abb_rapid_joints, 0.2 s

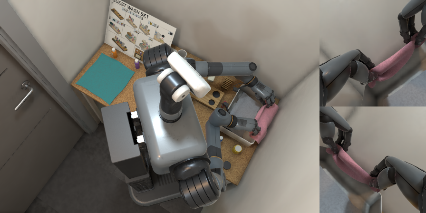R joints 21 3 -73 59 -49 -88 118, 515 -6 103, 51 -28 -81, 71 -40 58, 1, tips 12 39 124, 24 55 126, 6 58 128, -13 48 122. L joints 23 17 -13 59 100 -46 -90, 633 102 102, 33 -48 -81, -46 67 -58, 1, tips 18 -40 123, 24 -58 125, 6 -57 126, -13 -50 121. Torso joints 854. Base. Camera -50 -247 1408, 9 35 -93, 97 -26 0
T_ROB_R: MoveAbsJ [21.0,3.4,-73.1,59.0,-48.6,-87.8,118.0], vmax, fine, tool0;
T_ROB_R: g_MoveTo 1.1;
T_ROB_R: Set_thumb [11.8,38.7,123.9];
T_ROB_R: Set_index [24.2,54.9,125.7];
T_ROB_R: Set_middle [5.6,57.8,127.6];
T_ROB_R: Set_ring [-12.7,48.4,121.5];
T_ROB_L: MoveAbsJ [23.0,17.4,-12.8,58.6,99.6,-46.4,-89.6], vmax, fine, tool0;
T_ROB_L: g_MoveTo 1.0;
T_ROB_L: Set_thumb [17.8,-40.0,123.0];
T_ROB_L: Set_index [24.4,-57.8,125.1];
T_ROB_L: Set_middle [5.6,-57.3,126.1];
T_ROB_L: Set_ring [-12.8,-50.2,121.1];
Set_torso [854.2];
Set_base [0.0,0.0,0.0];

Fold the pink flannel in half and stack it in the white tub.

T_ROB_R: MoveAbsJ [20.5,3.1,-72.7,59.5,-47.7,-87.3,117.2], vmax, fine, tool0;
T_ROB_R: g_MoveTo 0.0;
T_ROB_R: Set_thumb [22.0,76.3,104.9];
T_ROB_R: Set_index [22.3,31.9,115.0];
T_ROB_R: Set_middle [5.6,40.6,119.1];
T_ROB_R: Set_ring [-12.2,47.6,121.2];
T_ROB_L: MoveAbsJ [22.6,18.1,-14.1,59.8,98.0,-45.5,-87.4], vmax, fine, tool0;
T_ROB_L: g_MoveTo 0.0;
T_ROB_L: Set_thumb [22.0,-71.9,105.9];
T_ROB_L: Set_index [22.6,-37.3,116.1];
T_ROB_L: Set_middle [5.6,-44.3,119.6];
T_ROB_L: Set_ring [-13.2,-49.8,120.9];
